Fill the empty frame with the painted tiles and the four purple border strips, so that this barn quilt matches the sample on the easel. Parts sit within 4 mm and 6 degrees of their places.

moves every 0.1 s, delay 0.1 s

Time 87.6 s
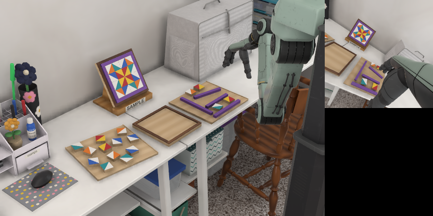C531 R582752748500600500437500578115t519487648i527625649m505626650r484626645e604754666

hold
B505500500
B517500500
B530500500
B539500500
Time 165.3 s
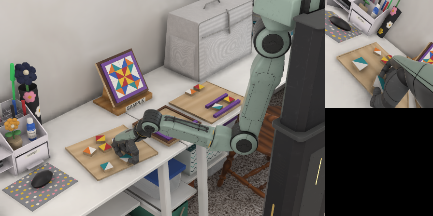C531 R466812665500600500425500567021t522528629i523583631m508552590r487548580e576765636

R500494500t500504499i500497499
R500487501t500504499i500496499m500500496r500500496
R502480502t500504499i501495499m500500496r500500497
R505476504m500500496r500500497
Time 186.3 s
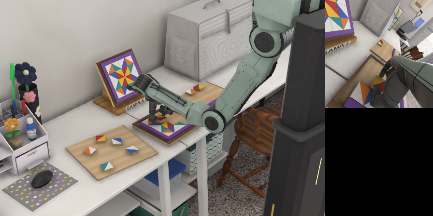C531 R500806730500600500568500574020t523529629i523582631m508554576r487551568e554757658

R500505500
R500506499
R500506500
R500505500
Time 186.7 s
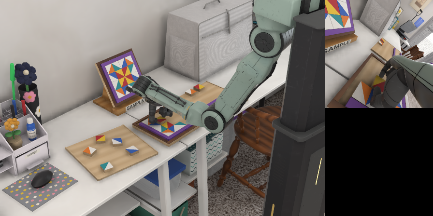C531 R500808730500600500568500573020t523529629i523582631m508554576r487551568e554757658

R501503498
R501502496
R501502496
hold
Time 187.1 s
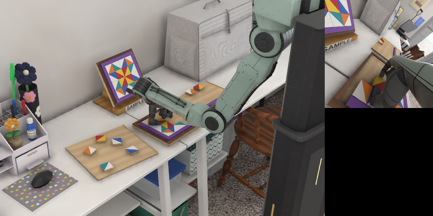C531 R500809730500600500568500573020t523529629i523582631m508554576r487551568e554757657

hold
R500500500500500500500
hold
hold
hold
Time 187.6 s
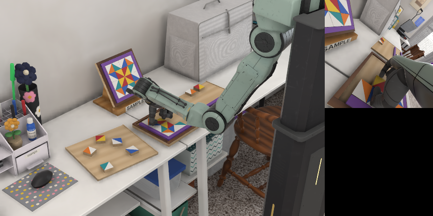C531 R500809729500600500568500573020t523529629i523582631m508554576r487551568e554757657

Rt500503499
Rt500502499i500498499
Rt500499500i500501500
hold
Ri500501500
Rt500498500i500502500
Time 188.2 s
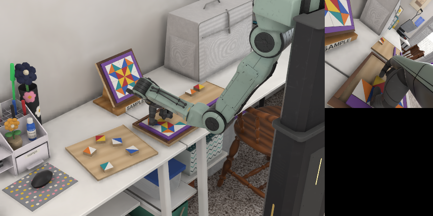C531 R500809729500600500568500573021t523529629i523584631m508554576r487551568e554757657

Rt500497500i500503500
Rt500495501i500504500
Rt500495501
Rt500496500
Rt500497500
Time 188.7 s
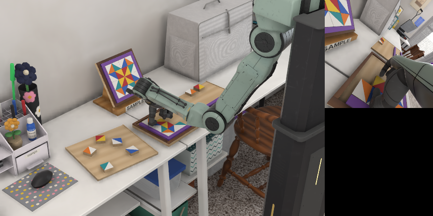C531 R500809729500600500568500573028t523524629i523588631m508554576r487551568e554757657

R500498500
R500494499
R499490499t500502500m500499504r500499503
R496488498500498500500t500503500m500499507r500498507
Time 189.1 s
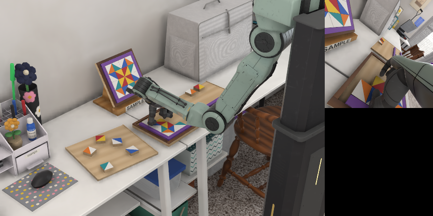C531 R500808729500600500568500573030t523522629i523588631m508554576r487551568e554757657

R487488494500495500500m500500507r500497508
R477491489500491499500i499500499m500500507r500498507
R465493484500486499500m500499506r500499505
R454496479500481500500m500499505
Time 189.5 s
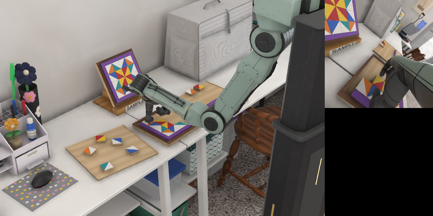C531 R494803726500600500562500578027t523525629i523588631m508554584r487548576e552756656

R447498475500479501500r500500502
R444499474500478501500
R443501473500476500500
R442503473500476501500
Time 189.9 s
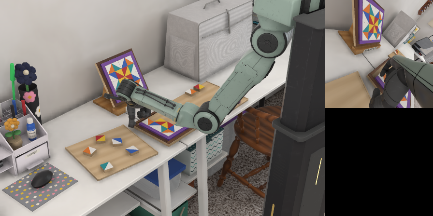C531 R469802714501600500531499595026t523525629i522588630m508553589r487548579e542752652

R443506474499477501500
R446508475499478501500
R455509478500482501500
R465509483500486502500
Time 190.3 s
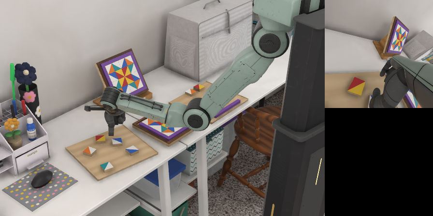C531 R447805704501600500501500600026t523525629i522588630m508553589r487548580e534748650

R477507490500490502500
R489505496500495501500
R496503499
R499502500
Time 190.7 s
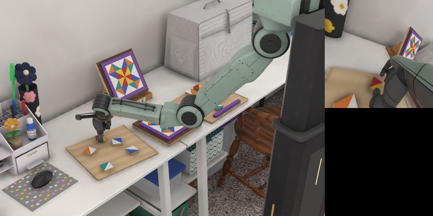C531 R437808699501600501486500599026t523525629i522588630m508553589r487548580e528745649

hold
hold
hold
R501504500
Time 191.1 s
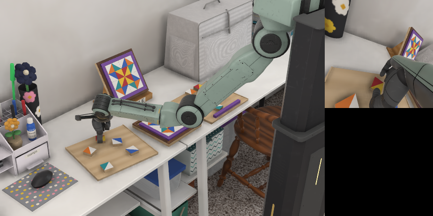C531 R436808699500600500485500599026t523525629i522588630m508553589r487548580e528745649

R501509500
R500510500
R499508500
R500504500
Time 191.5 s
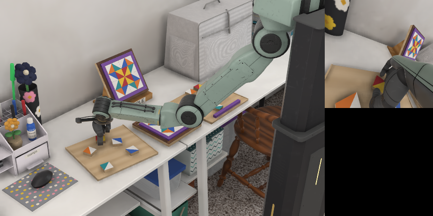C531 R436812699500600500485500599026t523525629i522588630m508553589r487548580e528744649

hold
hold
Rt500504500i501497500
Rt500505500i501493500
Ri501495500
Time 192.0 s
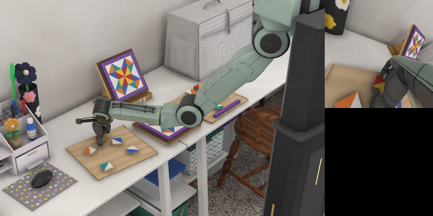C531 R436812699500600500485500599024t523527629i523586630m508553589r487548580e528744649

Rt499503500i500495500
Rt500499499i500499499
Rt500501499i500497499m500500497r500501498
R500497500m500500496r500500496
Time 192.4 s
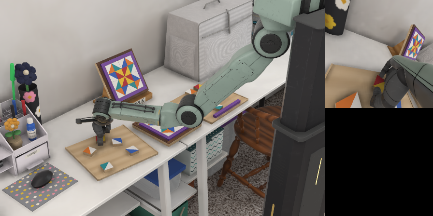C531 R436812699500600500485500599020t522528629i523582630m508553589r487548579e528744649

R500491500t500504499i500497499
R501483501t500504499i501496499m500500496r500500496
R503477502500501500500t500504499i501495499m500500496r500500497
R511476504499504500500m500500496r500500497
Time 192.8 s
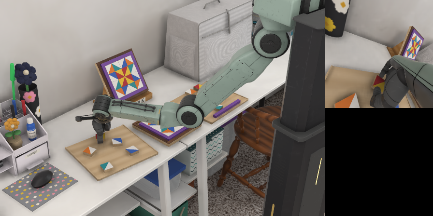C531 R437808699500600500485500599020t523529629i523582630m508553585r487548575e529745649

R521480508499507500500m500500496r500501497
R533486514500510500500m500500496r500501497
R545491519500514500500
R553495522500518499500m500501497r500501497
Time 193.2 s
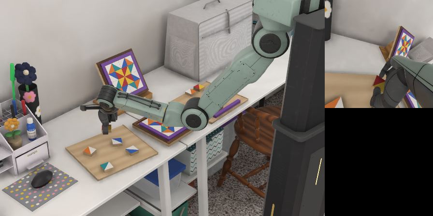C531 R445800702499600500495500600020t523529629i523582631m508553579r487549571e534749650

R558499524500519499500
R559501524500519499500
R559501524500520499500r500502499
R560502524500520499500
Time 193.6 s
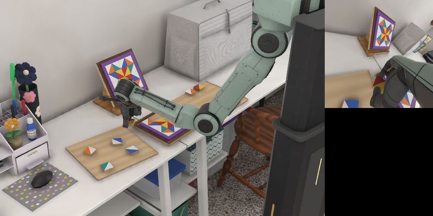C531 R473798714499600500526501596020t523529629i523582631m508554576r487550568e549756652

R560504524500519499500
R558506524500519499500
R556508523500519499500
R549510520501516499500
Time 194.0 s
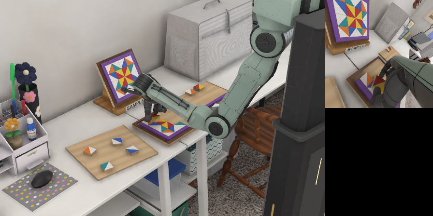C531 R499800724499600499553501585020t523529629i523582631m508554576r487552568e560760653

R538511516501513499500
R526510511500509499500
R514507506500505499500
R506504502
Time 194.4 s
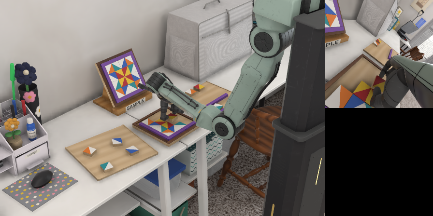C531 R514804731499600500567501575020t523529629i523582631m508554576r487552568e564761654

hold
R500501500500500499500
hold
hold
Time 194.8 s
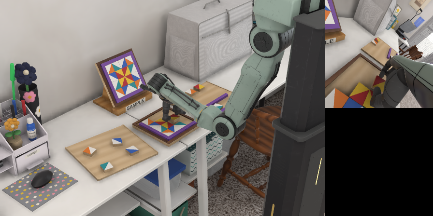C531 R514805731500600500567500574020t523529629i523582631m508554576r487552568e564761654

hold
hold
R500502500
R500505500500501500500
R500506500
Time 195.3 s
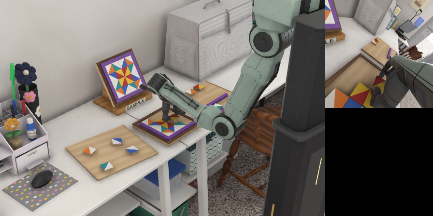C531 R514805731500600500567500574020t523529629i523582631m508554576r487552568e564761654

R499505500
R500505500
R500505500
R500506499
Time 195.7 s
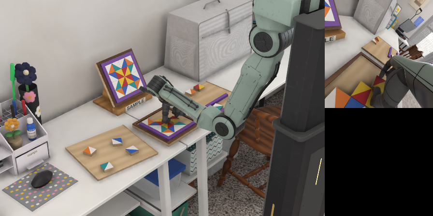C531 R514808731500600500568500573020t523529629i523582631m508554576r487552568e564761654

R500504497
R500502496
hold
R500501498
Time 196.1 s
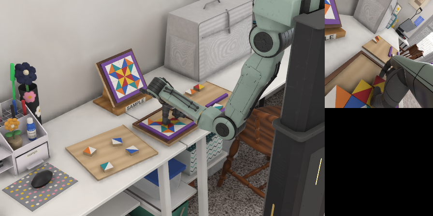C531 R514809730500600500568500573020t523529629i523582631m508554576r487552568e565761653

hold
hold
Rt500503499i500496498
Rt500501500i500498500
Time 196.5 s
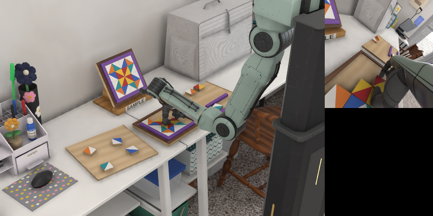C531 R514809730500600500568500573020t523529629i523582631m508554576r487552568e565761653

Rt500499500i500501500
hold
Rt500498500i500501500
Ri500502500
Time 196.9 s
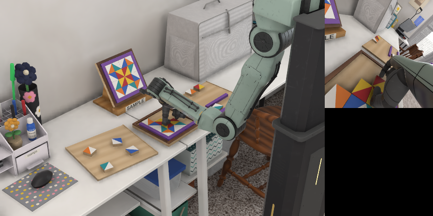C531 R514809730500600500568500573020t523529628i523583631m508554576r487552568e565761653

Rt500496501i500503500
Rt500495501i500504500
Rt500495501
Rt500495501
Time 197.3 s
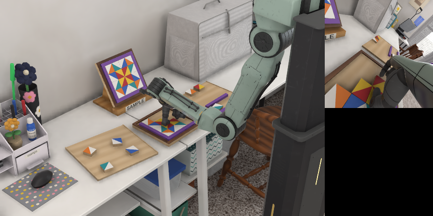C531 R514809730500600500568500573026t523525628i523587631m508554576r487552568e565761653

hold
R500497500
R500493500
R501490501t500502500m500499504r500498503
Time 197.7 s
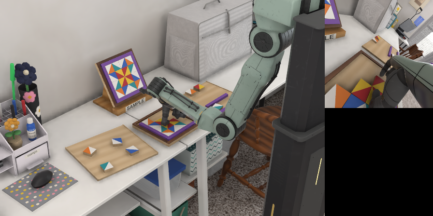C531 R514808730500600500568500573030t523522629i523588631m508554576r487552568e565761653

R504488503t500503499m500499508r500497507
R512489508500498500500i499500499m500498509r500497508
R521492514500497500500m500500507r500499507
R531494521500497500500t499501500m500500505r500500505
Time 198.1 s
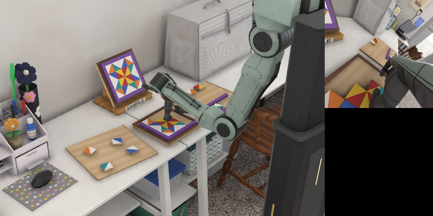C531 R519804733500600500566500575026t523525628i522588630m508552586r487549576e567762653

R539496527501496500500r500500503
R545499530501495500500m500500502r500500502
R547500531500494500500
R547502532500494499500
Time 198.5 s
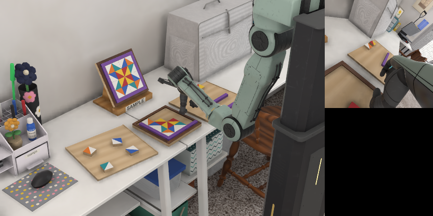C531 R538803746499600499560501580026t522525629i522588630m508552589r487549579e575763653

R547503532501495499500
R546506531501495500500
R544508529501495500500
R536508524501496499500
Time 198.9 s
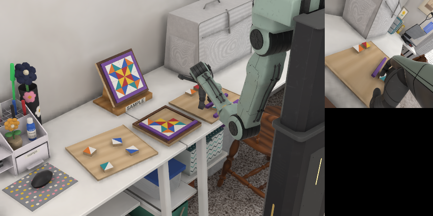C531 R558805760499600499553501585026t522525629i522588630m508552589r487549580e580763656

R527508518502497499500
R516507511502498500500
R508505505501499500500
R502503502
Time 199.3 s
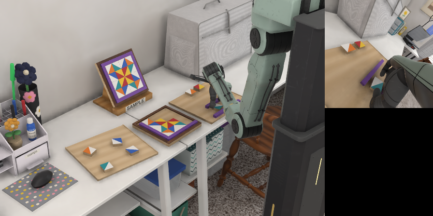C531 R566808766500600500550500586026t522525629i522588630m508552589r487549580e582763657

hold
hold
hold
hold
R500504500
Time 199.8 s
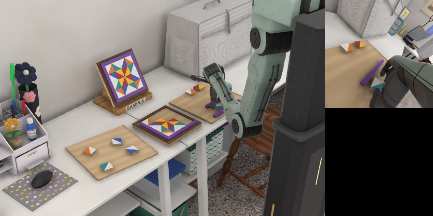C531 R566808766500600500550500586026t522525629i522588630m508552589r487549580e582763657

R499508500
R499510500
R500508500
R500504500
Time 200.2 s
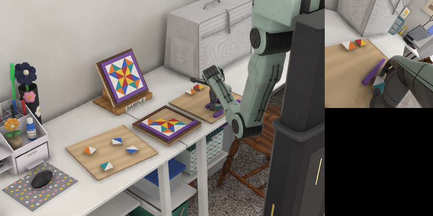C531 R566812766500600500550500586026t522525629i522588630m508552589r487549580e582763656

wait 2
Rt500502500i500498500
Rt500505500i500495500
hold
Ri500495500
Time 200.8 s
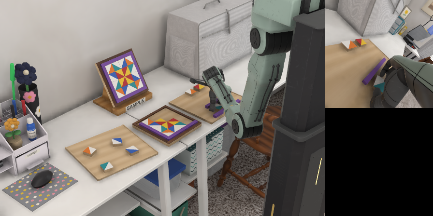C531 R566812766500600500550500586023t522527629i522586630m508552589r487549580e582763656

Rt500499500i500499500
Ri500498499r500500499
Rt501502499i501496499m500500496r500500496
Rt501502499i501497499
